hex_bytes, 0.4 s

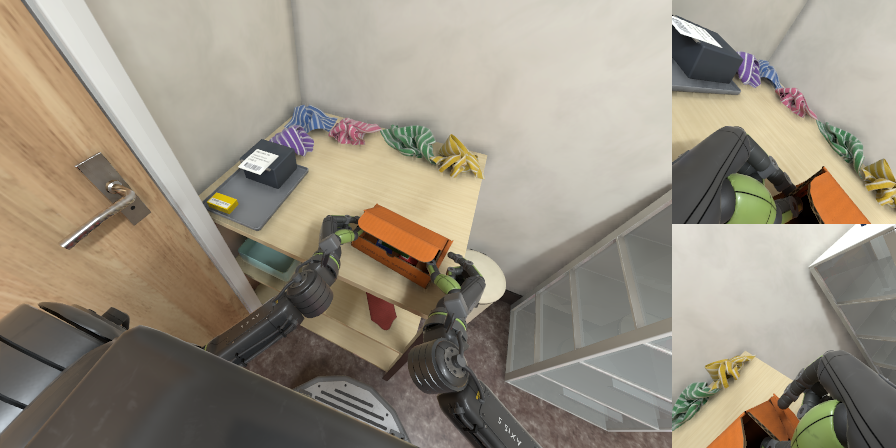R 222 461 279, -14 28 95, 99 0 15, 18, tips 15 22 125, 15 68 126, 6 44 73, -10 41 63, -22 40 56. L 60 471 380, 81 29 51, 53 1 -84, 0, tips 17 -38 125, 18 -52 126, 6 -45 63, -11 -43 56, -22 -42 51. Base. Camera 1336, 0 78 63, 100 0 0

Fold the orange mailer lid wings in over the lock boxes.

90C863566800800800E5C80082E7FA8008008008008008008008008157FD8038198028097FF800800800FF18087ED7F88007EA807800800800800800800800800800800800800
